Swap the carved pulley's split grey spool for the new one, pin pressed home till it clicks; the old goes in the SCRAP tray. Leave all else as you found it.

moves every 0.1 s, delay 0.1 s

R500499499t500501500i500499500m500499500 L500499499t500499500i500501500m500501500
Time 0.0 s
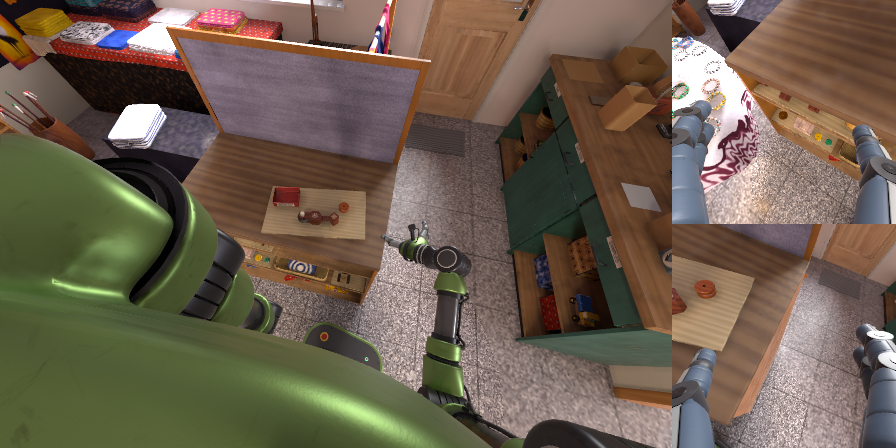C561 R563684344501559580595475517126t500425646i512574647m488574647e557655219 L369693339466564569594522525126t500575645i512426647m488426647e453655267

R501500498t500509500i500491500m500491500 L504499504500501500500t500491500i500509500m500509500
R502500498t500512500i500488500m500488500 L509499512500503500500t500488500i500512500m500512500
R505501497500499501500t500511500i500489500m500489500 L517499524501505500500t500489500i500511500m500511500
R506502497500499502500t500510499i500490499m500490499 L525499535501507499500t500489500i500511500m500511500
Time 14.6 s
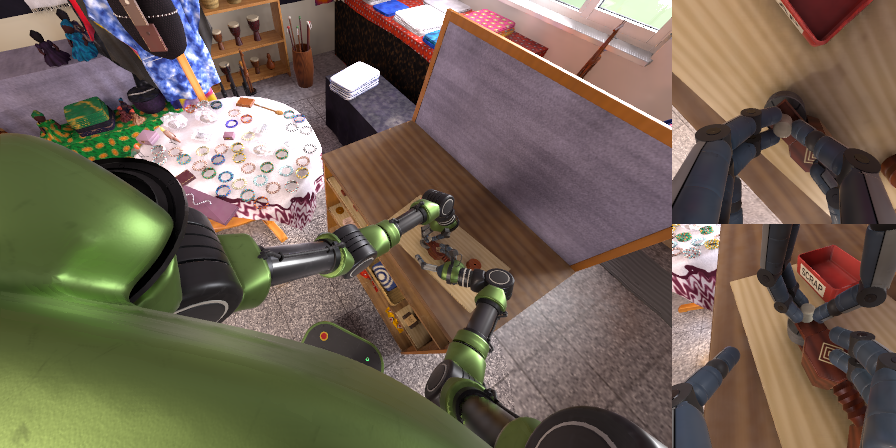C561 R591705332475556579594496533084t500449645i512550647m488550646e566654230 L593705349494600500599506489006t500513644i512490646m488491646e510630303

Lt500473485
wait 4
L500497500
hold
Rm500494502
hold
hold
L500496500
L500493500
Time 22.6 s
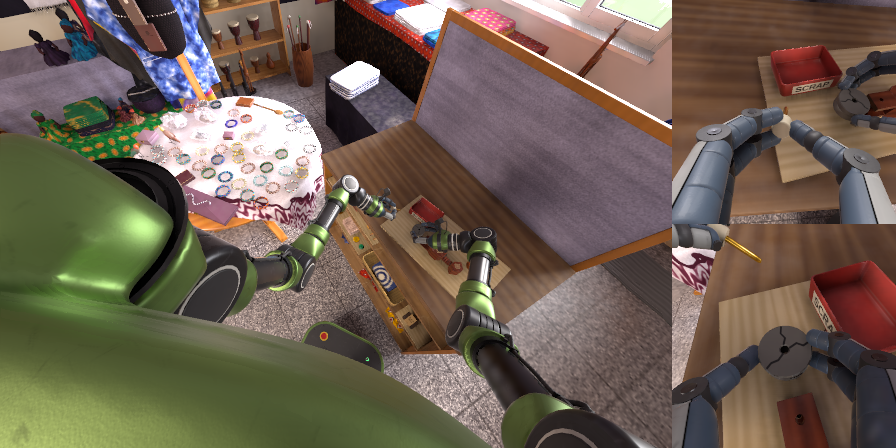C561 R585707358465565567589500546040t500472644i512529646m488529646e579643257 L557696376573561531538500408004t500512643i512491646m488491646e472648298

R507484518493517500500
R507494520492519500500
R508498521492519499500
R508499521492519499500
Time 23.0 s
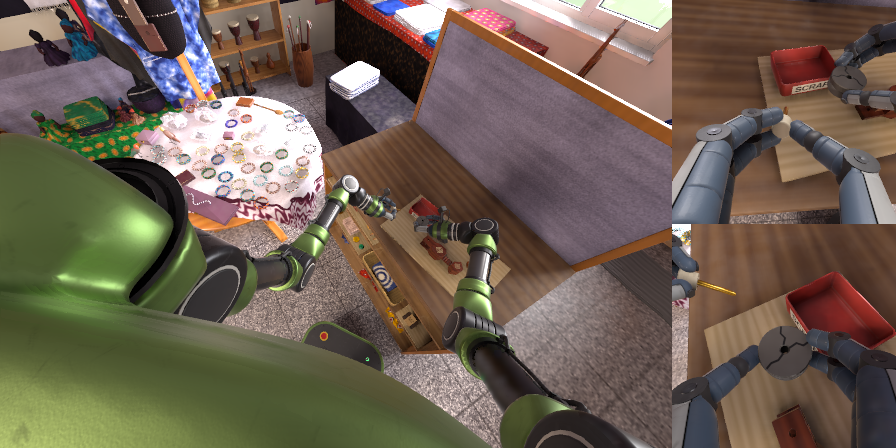C561 R588702365480572567597503525040t500472644i512529646m488529646e577644257 L557696376573561531538500408004t500512643i512491646m488491646e472648298

R508499521492519499500
R508499521492519499500
R508499521492519499500
R508499521492519499500
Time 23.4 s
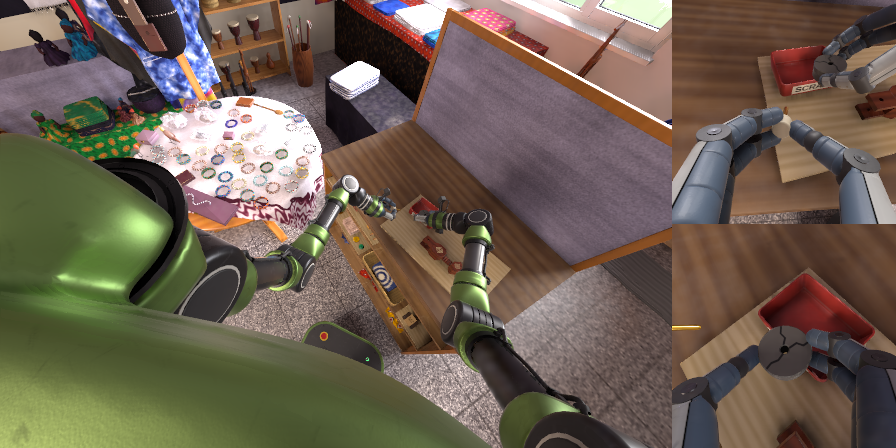C561 R592702373496579561600504502040t500472644i512529646m488529646e576642262 L557696376573561531538500408004t500512643i512491646m488491646e472648298

R508499521493519499500
R507500519493518499500
R507499518494517499500
R506499515494514499500 Lt500475487i500525486
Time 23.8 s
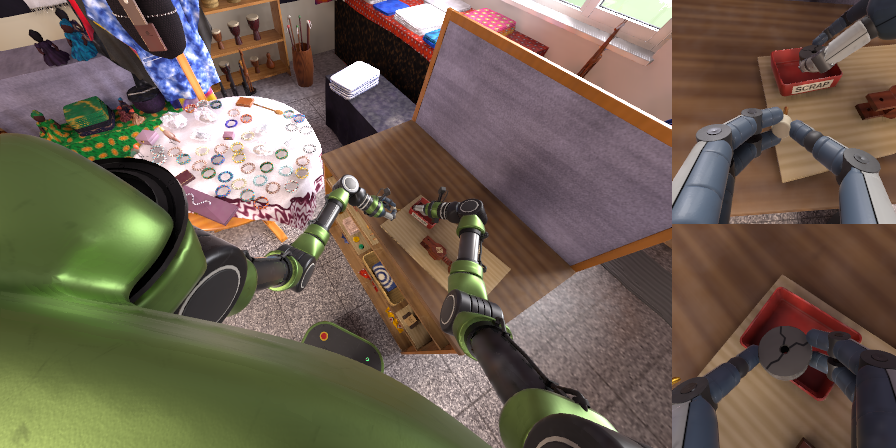C561 R595702379508583555598502482040t500472644i512529646m488529646e576640266 L557696376573561531538500408004t500512643i512491646m488491646e472648298

R505498512495511500500
R503499508497508500500
R502499505498506500500
hold
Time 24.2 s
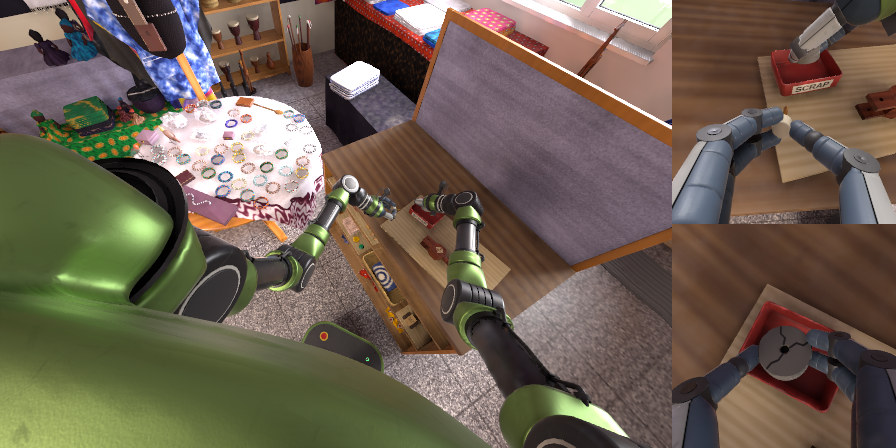C561 R597702384515587548595501469040t500472644i512529646m488529646e576636271 L557696375573561531538500408004t500512643i512491646m488491646e472648297

hold
hold
R500507499
R500516498500500499500
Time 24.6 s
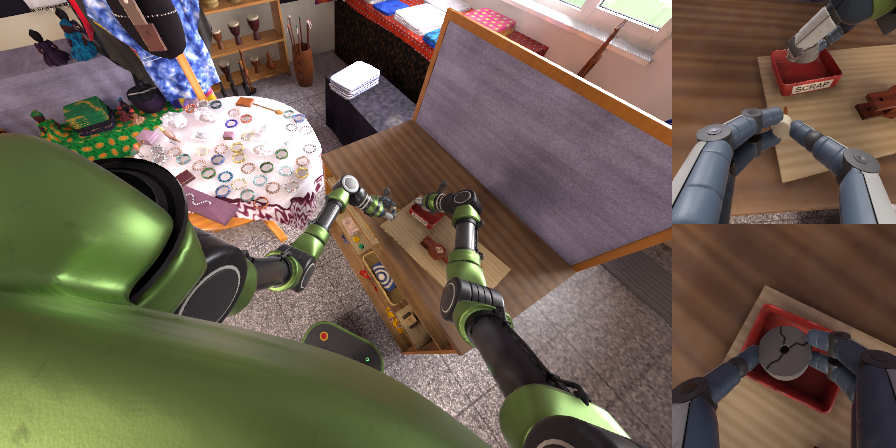C561 R597702384516587547595500468040t500472644i512529646m488529646e576636272 L557696376573561531538500408004t500512643i512491646m488491646e472648297

R500522497
R500522496
R500518497
R500512497
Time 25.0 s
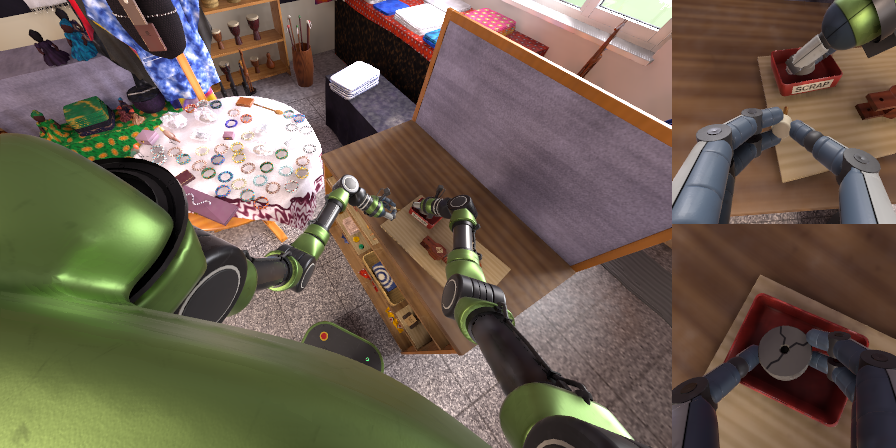C561 R597710384516587547595500468040t500472644i512529646m488529646e576634274 L557696376573561531538500408004t500512643i512491646m488491646e472648297

hold
R499501498
hold
hold
Rt500511497i500491498m500490498
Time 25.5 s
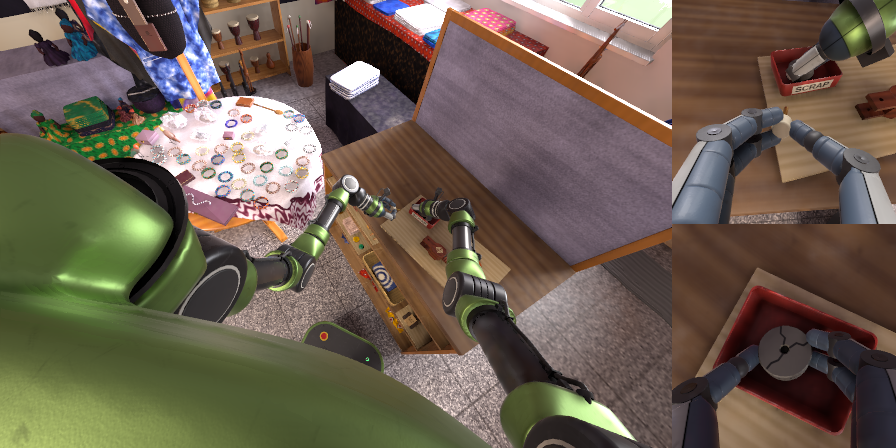C561 R597712383517587547595500468040t500472645i512529646m488529646e577633275 L557696376573561531538500408004t500512643i512491646m488491646e472648297

Rt500501500i500499500m500499500
Rt500498500i500501500m500501500
Rt500498500i500503500m500503500
Rt500497500i500504500m500504500
Rt500492500i500508500m500508500
Rt500488500i500510500m500510500
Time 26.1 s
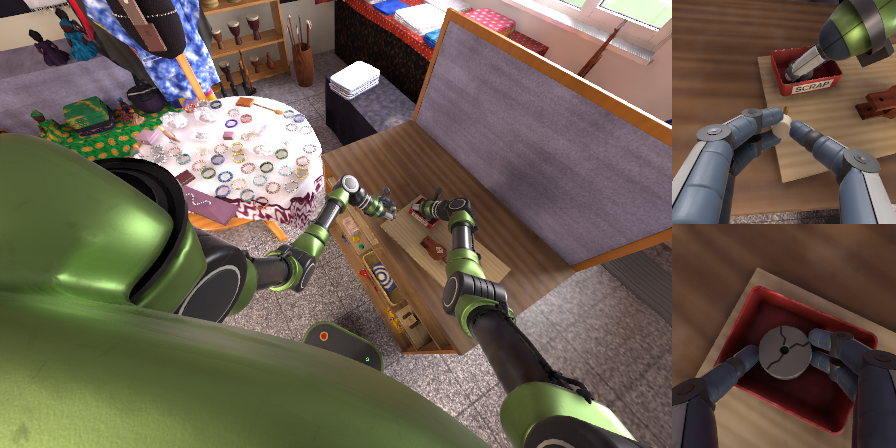C561 R597712383517587547595500468047t500468645i512532646m488532646e577633275 L557696376573561531538500408004t500512643i512491646m488491646e472648297

hold
Rt500494501
hold
hold
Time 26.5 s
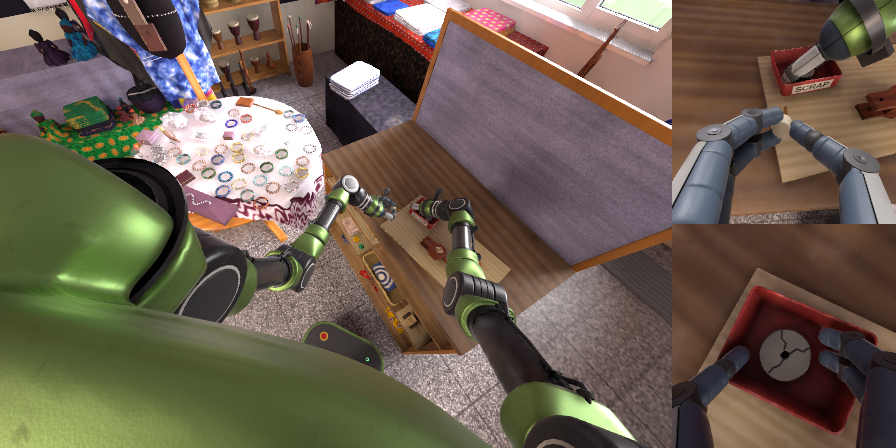C561 R597712383517587547595500468067t500457646i512541646m488541646e577633275 L557696376573561531538500408004t500512643i512491646m488491646e472648297

Ri500501500
R500498499
hold
R499492499
R499483498
R502474494501499500500
R507467487503496499500
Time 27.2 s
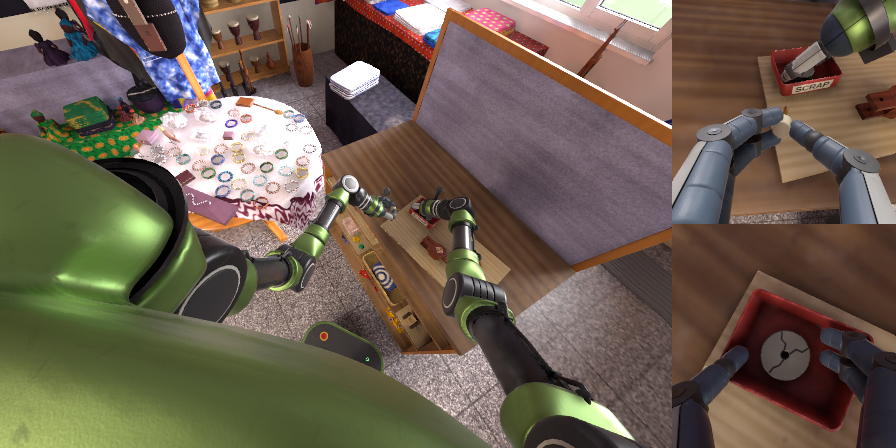C561 R597709383516587547595500468067t500457646i512542646m488541646e576635272 L557696375573561530538500408004t500512643i512491646m488491646e472648297

R515471474505492498500
R524481461507488496500
R530493451509486495500
R533499447510484495500
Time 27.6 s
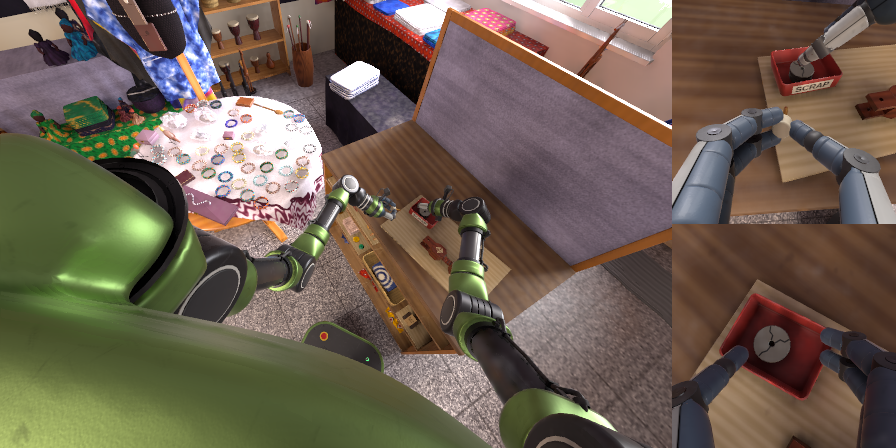C561 R601701376514584553597499475067t500457646i512542646m488541646e576641264 L557696375574561530538500408004t500512643i512491646m488491646e472648297

R534500446511484495500
R534500446511484495500
R534500446511484495500
R534500447510484495500
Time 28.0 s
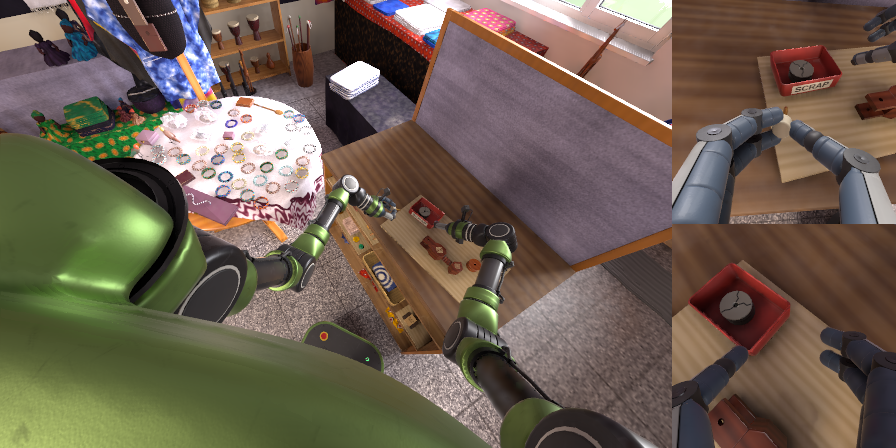C561 R614700356507574567600494496067t500457646i512542646m488541646e578648247 L557696376574561530538500408004t500512643i512491646m488491646e472648298

R534500447510484495500
R534501447510483495500
R533501449510484495500
R530500453509485496500
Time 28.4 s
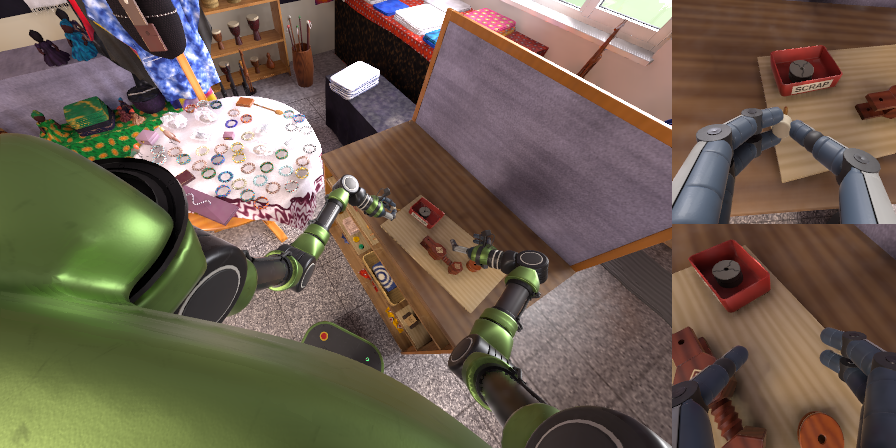C561 R626700338497565576598487515067t500457646i512542646m488541646e582649240 L557696376574561530538500408004t500512643i512491646m488491646e472648298

R525503460507488496500
R519509470505491497500
R512514480503494498500
R506514490502497499500
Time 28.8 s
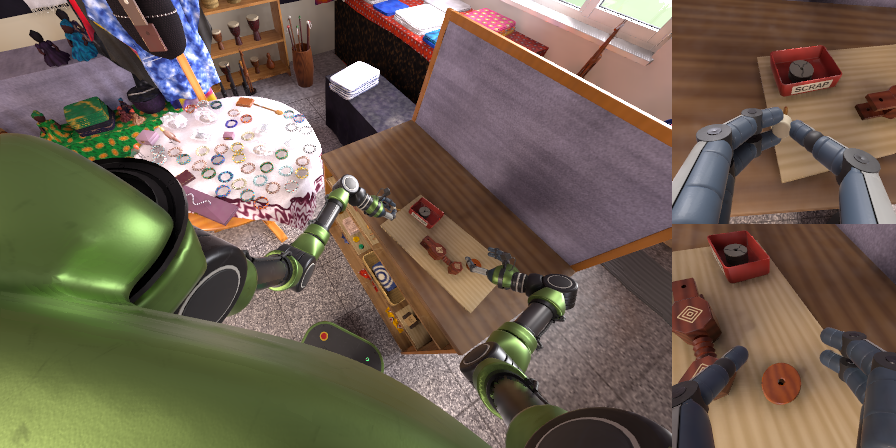C561 R634702325489558581595481527067t500457646i512542646m488541646e587648239 L557696376573561531538500408004t500512643i512491646m488491646e472648298

R502511496
hold
hold
hold
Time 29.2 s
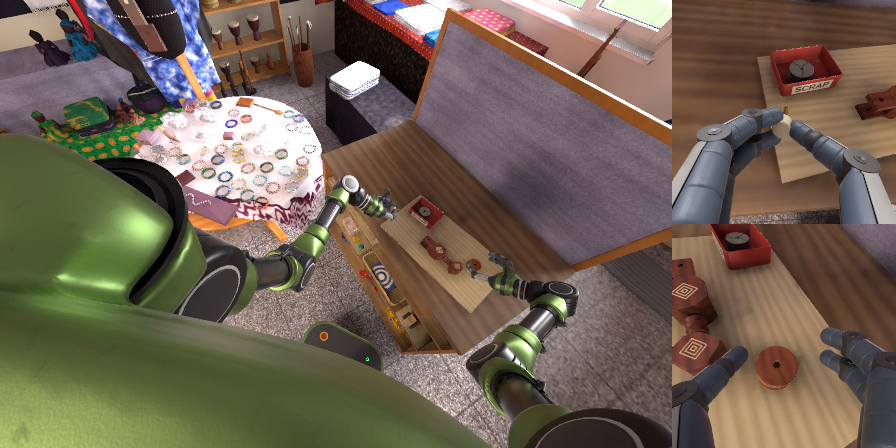C561 R636706324487557581594481528067t500457646i512542646m488541646e589647239 L557696376573561531538500408004t500512643i512491646m488491646e472648298

R497507499t500504500i500496500m500496500
R496514499t500505500i500495500m500495500
R496518499m500495500 Lt500476488i500526485m500523488
R498516499t500503499
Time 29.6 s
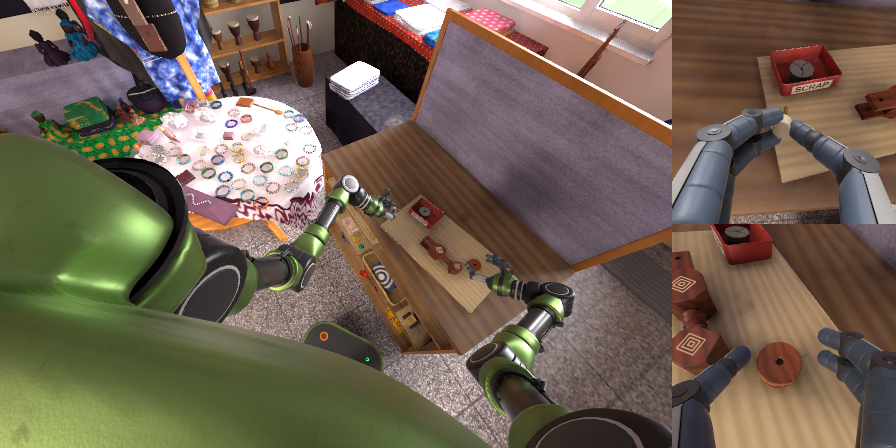C561 R635709324488557581594481528061t500461646i512539646m488538646e589647239 L557696376573561531538500408004t500512643i512491646m488491646e472648298

R499513499t500511498i500492499m500492499
R500510500t500504499i500497500m500497500
R499506500499500500500t500499500i500500501m500500501
Ri500503501m500503501
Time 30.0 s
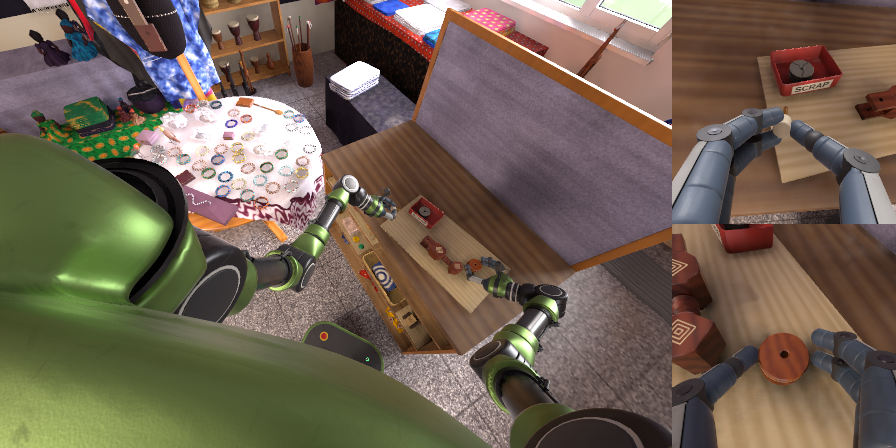C561 R635714324487557581594481528050t500467645i512534646m488534646e591646240 L557696376573561531538500408004t500513644i512491646m488491646e472648298

hold
R499499499
hold
Rt500506501m500491500
Rm500485501
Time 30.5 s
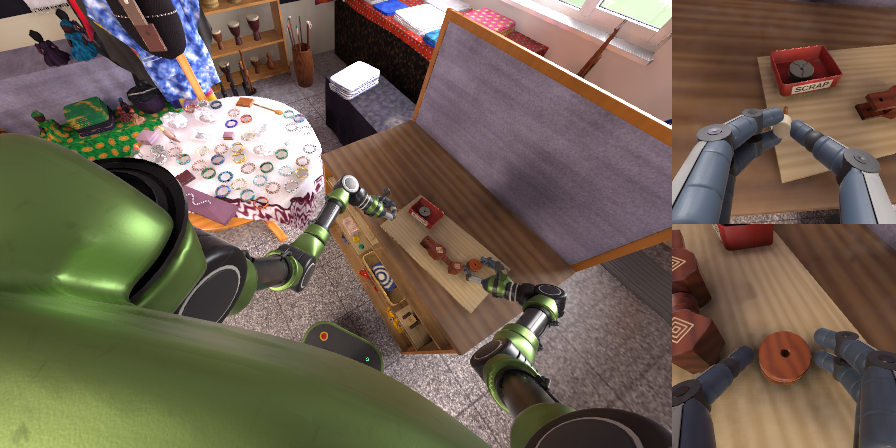C561 R635714324487558581594481528054t500464645i512536647m488535647e591646240 L557696376573561531538500408004t500513644i512491646m488491646e472648298

Rt500506500m500485500
Rm500485500
Rt500504499m500483498
Rt500506499m500484497
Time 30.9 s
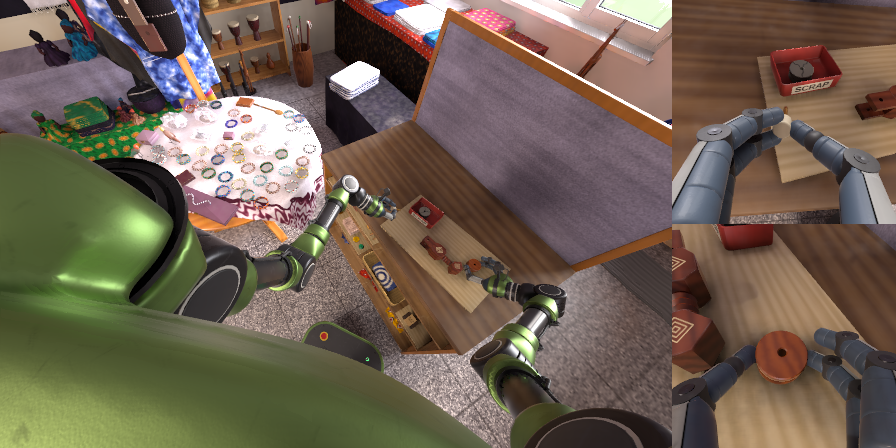C561 R635714324487558581594481528047t500466646i512536647m488524649e591646240 L557696376573561531538500408004t500513644i512491646m488491646e472648298

Rt500510499
Rt500513498
Rt500516497
Rt500518496
hold
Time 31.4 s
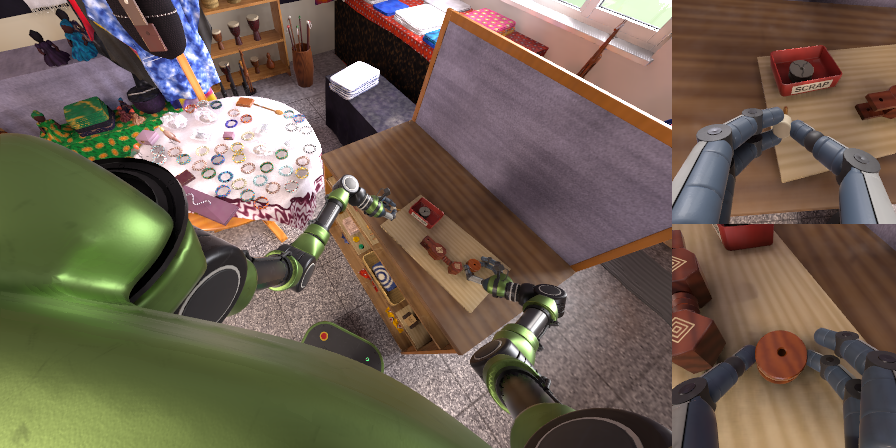C561 R635714324487558581594481528045t500468646i512536647m488525649e591646240 L557696376573561531538500408004t500513644i512491646m488491646e472648298

hold
hold
R499490499
R499479500
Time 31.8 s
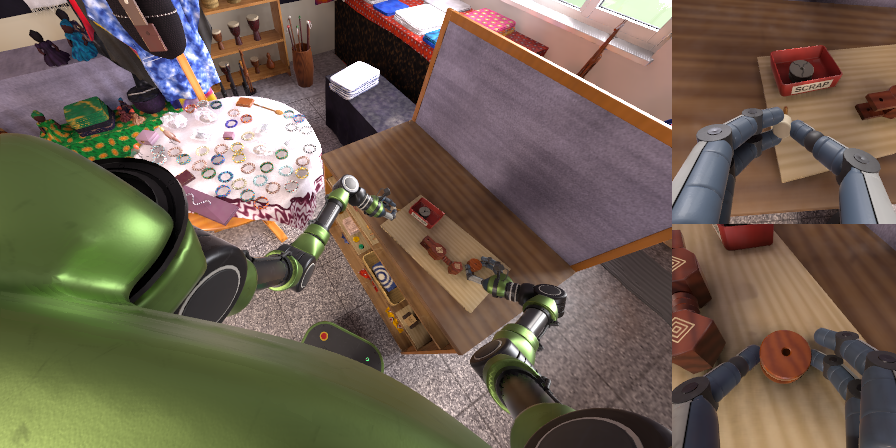C561 R635714324487558581594481528044t500471645i512536647m488528650e591646240 L557696376573561531538500408004t500513644i512491646m488491646e472648298

R495466502500499500500
R488461507500498499500
R474469516499496499500
R462482525498494498500
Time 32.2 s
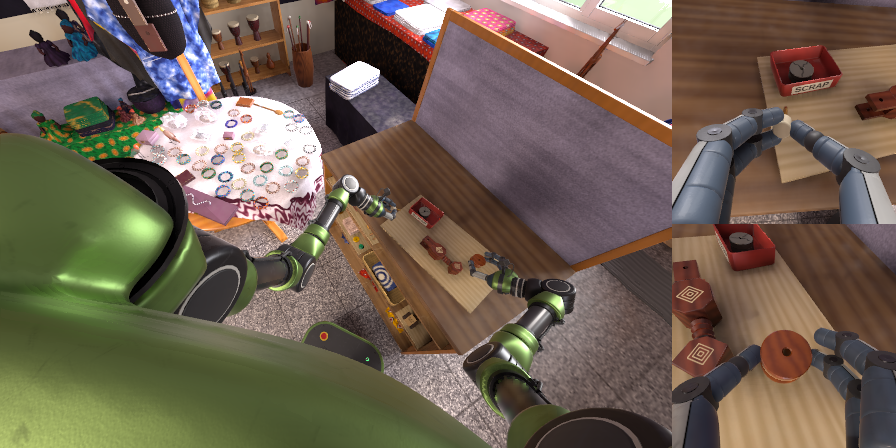C561 R631702326486559580593480530043t500472645i512536647m488529650e585648239 L557696376573561531538500408004t500513644i512491646m488491646e472648298

R453493531498492498500
R450497533498492498500
R450498533498492498500
R450498533498492498500
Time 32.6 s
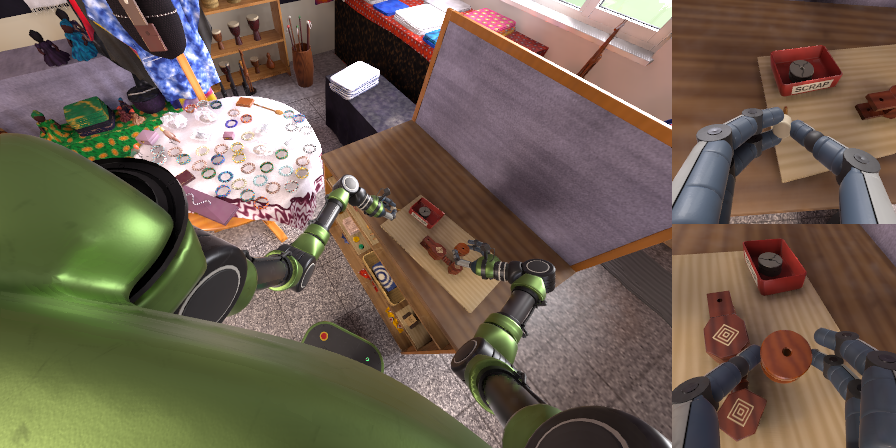C561 R617701336482561577590479538043t500472645i512536647m488529650e581649241 L557696376573561531538500408004t500513644i512491646m488491646e472648298

R450499533497492498500
R450499533497492498500
R450499533497492498500
R452499532498492497500
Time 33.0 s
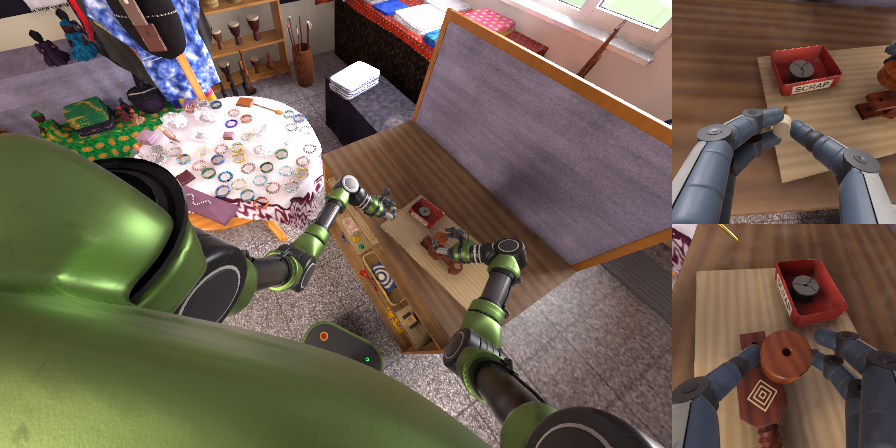C561 R600701348476565572585479547043t500472645i512536647m488529650e578649246 L557696376573561531538500408004t500513644i512491646m488491646e472648298

R457506527498493498500
R466514521498494498500
R479521511
R492525502
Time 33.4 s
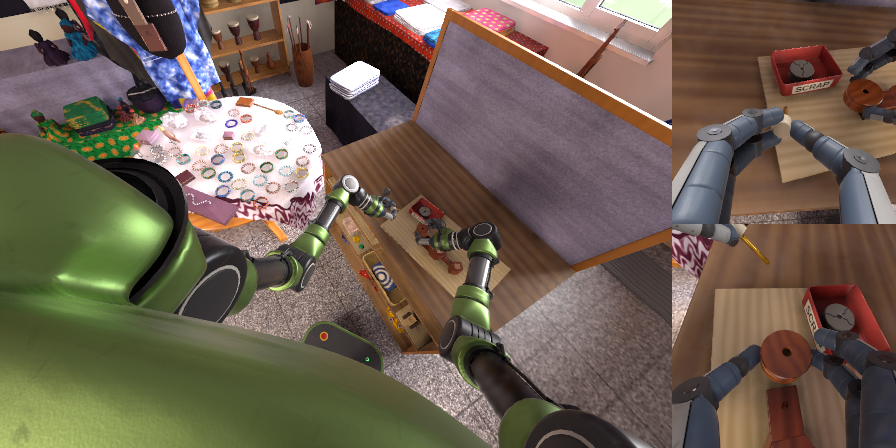C561 R585705357472568568580478555043t500472645i512536647m488529650e575646253 L557696376573561531538500408004t500513644i512491646m488491646e472648298

R500522497
R501516496
R501508497
R500503498
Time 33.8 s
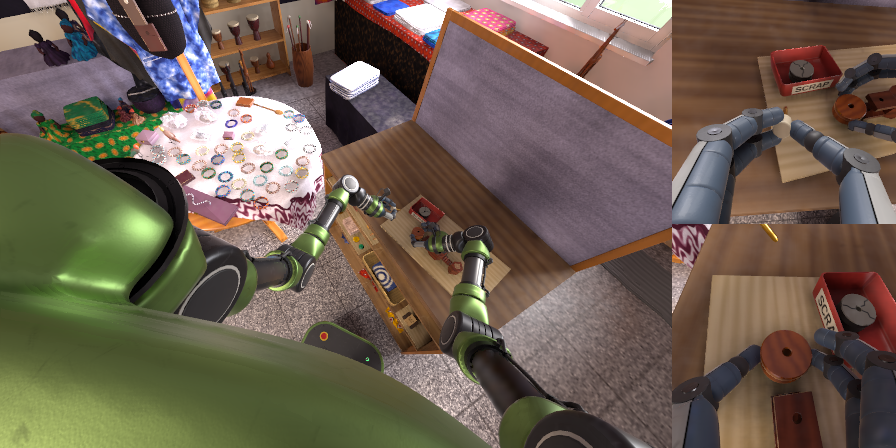C561 R585712357472568568580478555043t500472645i512536647m488529650e576645255 L557696376573561531538500408004t500513644i512491646m488491646e472648298

hold
hold
R501499497501500498500
R502500494501499497500
R503500493501499497500
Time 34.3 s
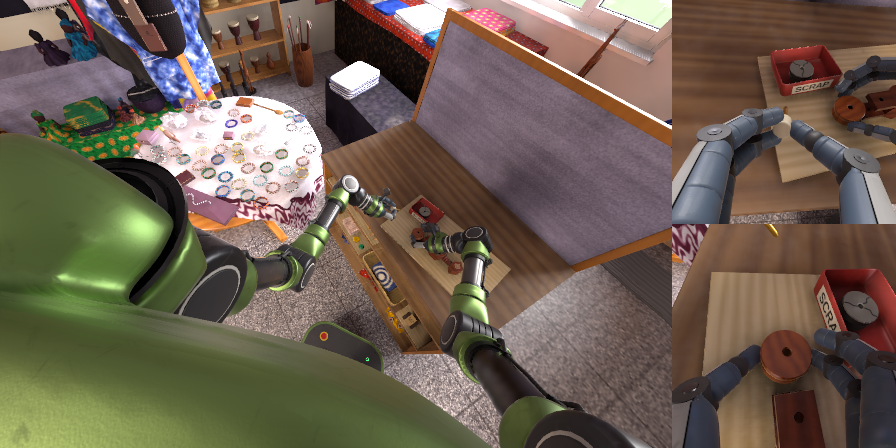C561 R585712356472568568580477555043t500472645i512536647m488529650e576646255 L557696376573561531538500408004t500513644i512491646m488491646e472648298

R503500493
R502501496
R501502497
R502502497502500501500
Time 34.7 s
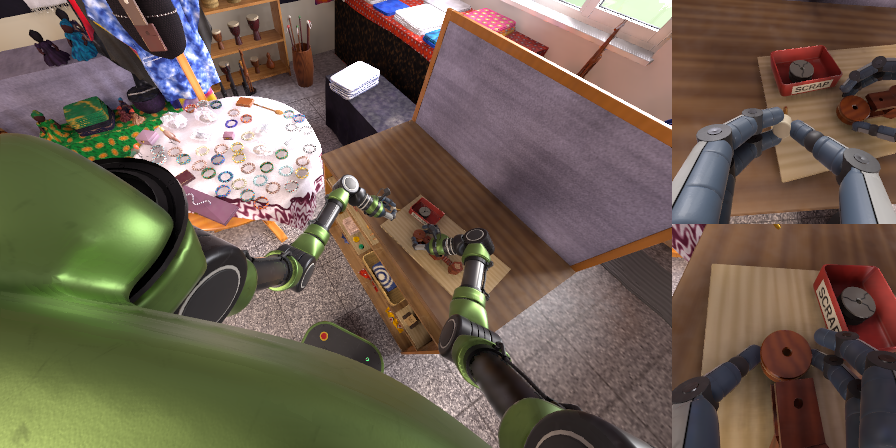C561 R586712355473568569579475556043t500472645i512536647m488529650e575646253 L557696376573561531538500408004t500513644i512491646m488491646e472648298

R503499495504501502500
R505498492507501505500
R507497489508500507500
R510498486507500506500
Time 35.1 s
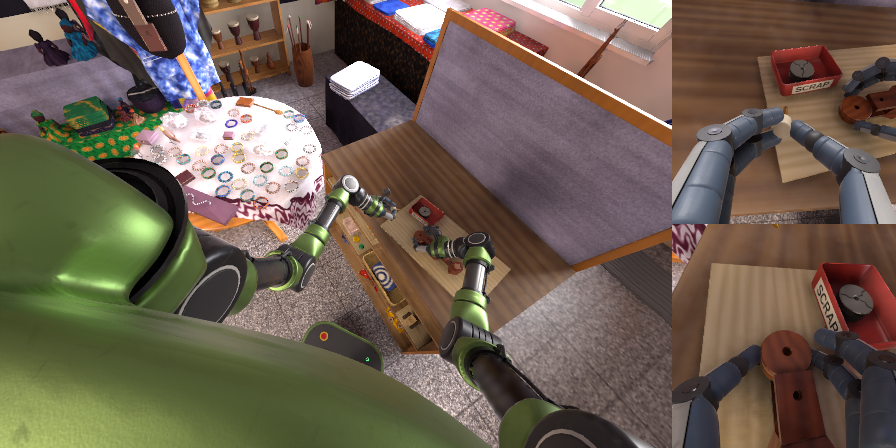C561 R588712353471563572580475554043t500472645i512536647m488529650e576647250 L557696376573561531538500408004t500513644i512491646m488491646e472648298

R511498484
R510499485
R508498488
R506499492
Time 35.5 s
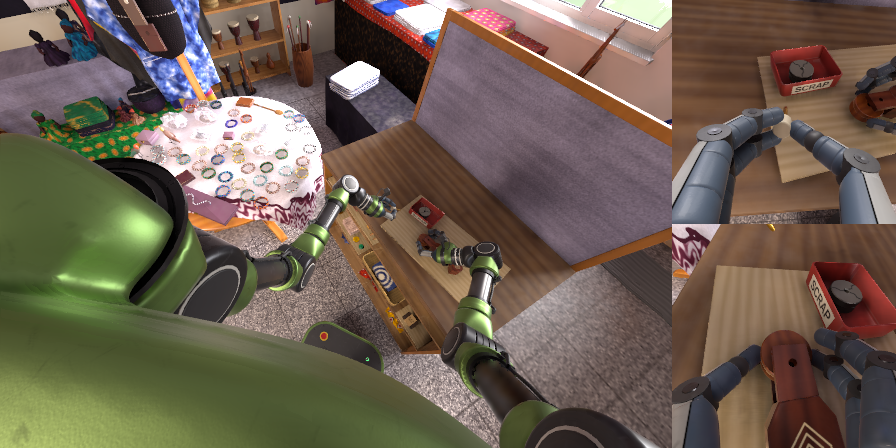C561 R591712348469558575581476553043t500472645i512536647m488529650e577648247 L557696376573561531538500408004t500513644i512491646m488491646e472648298

hold
R501500497
hold
hold
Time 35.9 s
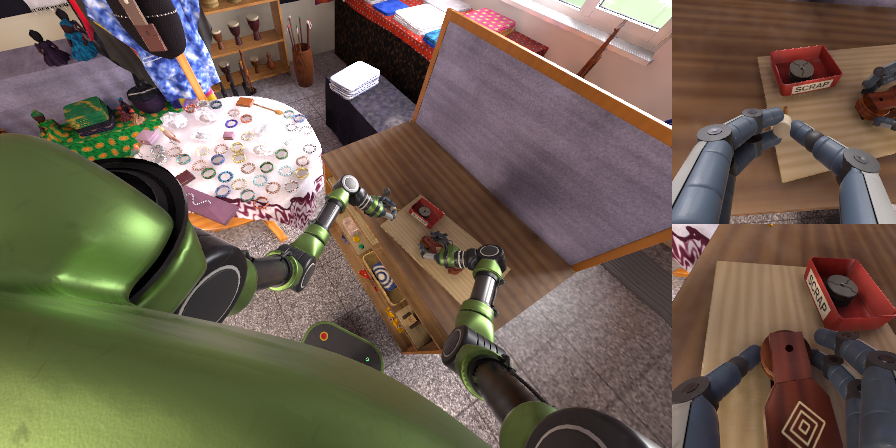C561 R593712347469558575581476553043t500472645i512536647m488529650e577648247 L557696376573561531538500408004t500513644i512491646m488491646e472648298

hold
Rt500498500m500486497 L501498497498498501500
Rt500499500m500495499 L502496495496495503500
Ri500501500m500501500 L505494492493491505500
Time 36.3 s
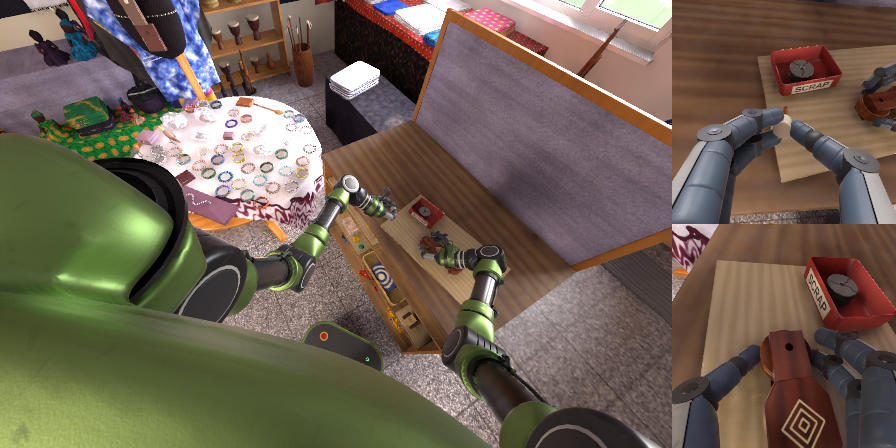C561 R593712347469558575581475553046t500469645i512536647m488527650e577648247 L558695375572562531540499409004t500513644i512491646m488491646e472648297

R499498499t500501500i500503500m500504500 L507493490492488507500
R499489499t500499500i500504500m500505500 L509492489490486508500
R500479498500501500500t500497500i500505500m500505500 L510492489489485509500
R500472492499504503500t500490500i500509500m500513497 L511492488489485509500
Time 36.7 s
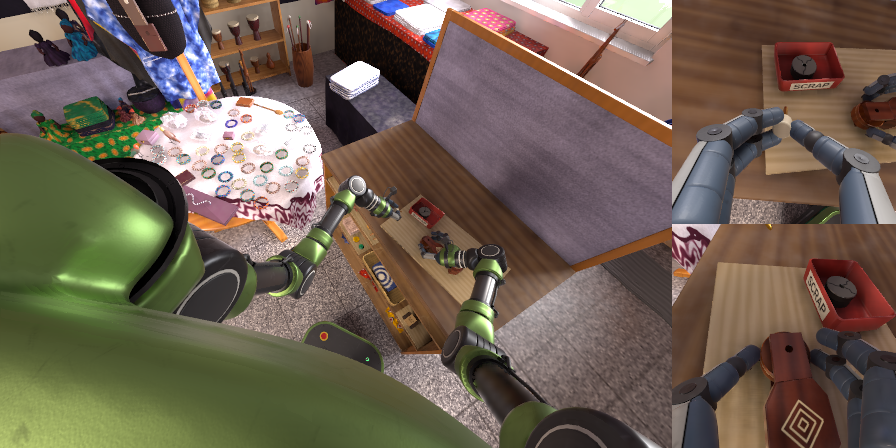C561 R593710347469558575581476553049t500469645i512539647m488532650e577648247 L560694373562571533553494415004t500513644i512491646m488491646e473649294

R500472483497508508500t500492500i500506500m500510497 L511493487489485510500
R500478475496512512500t500494500i500502500m500506497 L512492487489484510500
R501485471496514514500i500496500m500501499 L513492488489484509500
R501493471496514514500t500499500i500494499m500499499 L514493488489484509500
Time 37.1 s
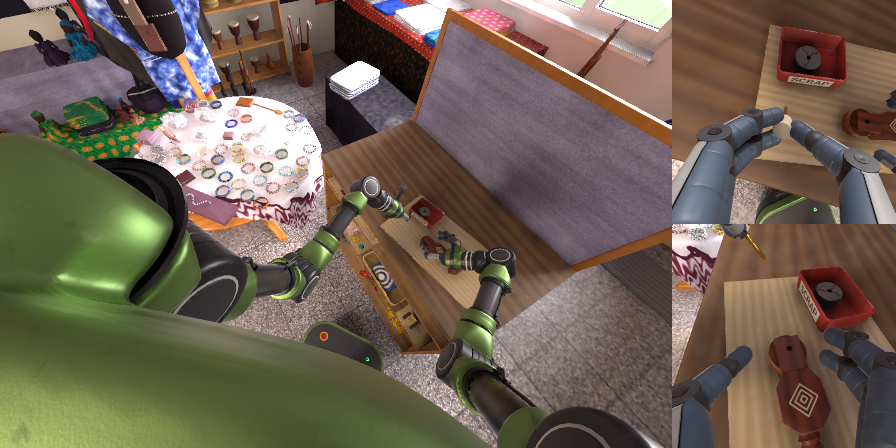C561 R593701340472558576589487543064t500461645i512544647m488541647e572652238 L564691368545583533570490430004t500513644i512491646m488491646e476649292

R500498475497512512500i500495500m500498500 L515494488488484509500
R500504483498509508500 L516495487488484510500
R499508490i500499500m500499500 L518495487488484510500
R499510496500502502500 L519496486489485510500
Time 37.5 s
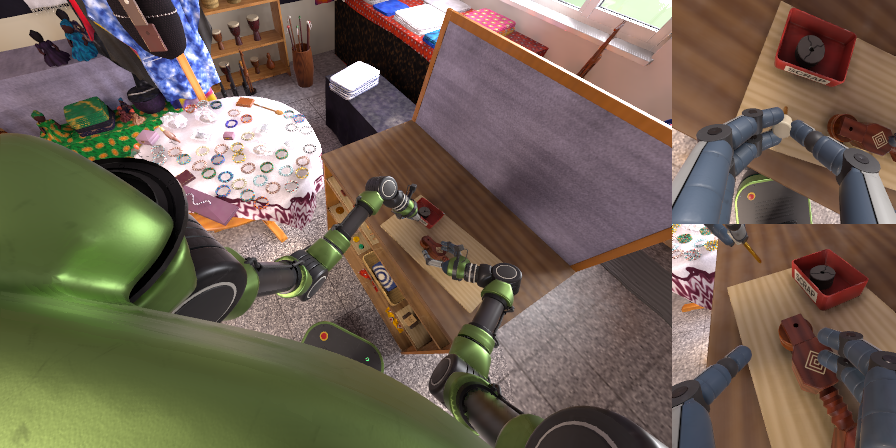C561 R594702333474558577595499532062t500460645i512539647m488539647e568653232 L570690364528592527584490446004t500513644i512491646m488491646e482647294

R498510498 L522495486489485509500
R497508498 L523497486489485509500
R497505498 L525498485488484509500
R497505498 L526499485488484510500
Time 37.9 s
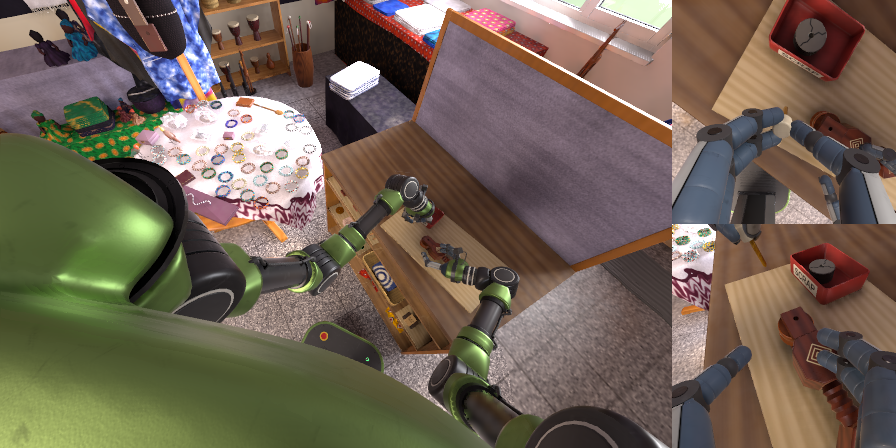C561 R593704333475557578595499532062t500460645i512539647m488540646e568653232 L578690359513597518593494464004t500513644i512491646m488491646e490643297

L527499485489484510500
L526499486490485509500
L524500485491487508500
L522502484492490506500
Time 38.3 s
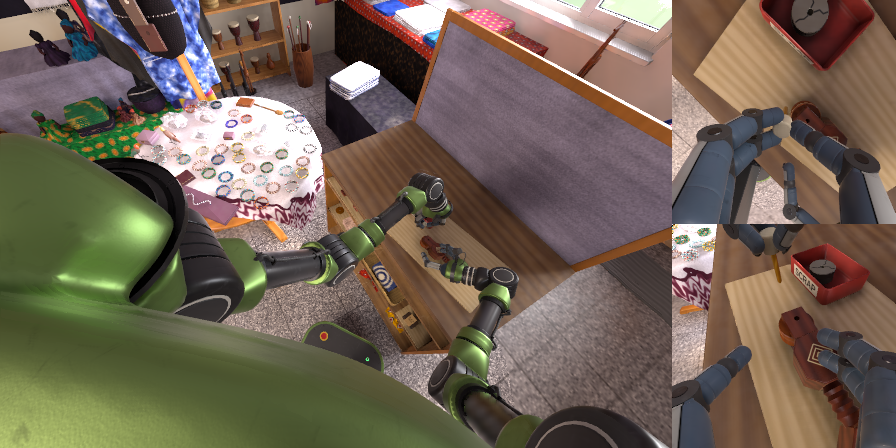C561 R593704333475557578595498532062t500460645i512539647m488539646e568653232 L587690354500600506598502482004t500513644i512491646m488491645e501636301

L520505483494493504500
Rm500499501 L516506485497495502500
L511506488499498501500
hold
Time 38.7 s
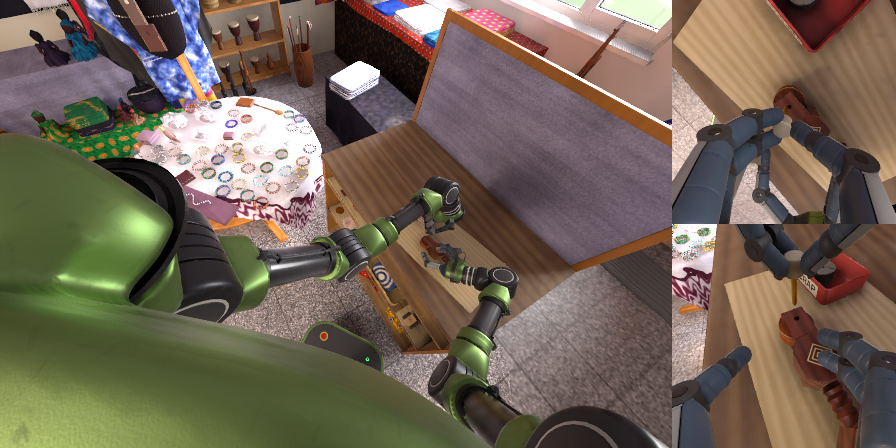C561 R593704333475557578595498532062t500460645i512539647m488539646e568653232 L593692349495600501599505489004t500513644i512491646m488491645e507633301

hold
L500500499
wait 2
L499502500499500502500
L499505501498500503500
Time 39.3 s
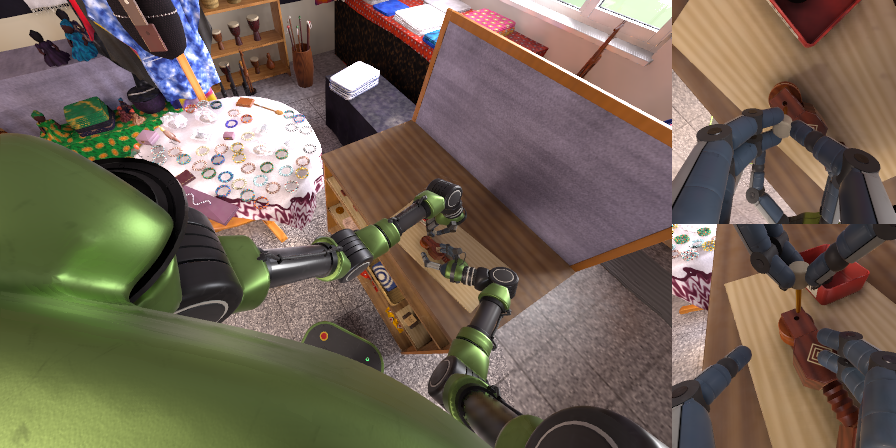C561 R593704333475557578595498532062t500460645i512539647m488539647e568653232 L593692348495600501599505488004t500513644i512491646m488491645e507632301

L500507501
L500507501
Rm500498500 L499508500
L499508499
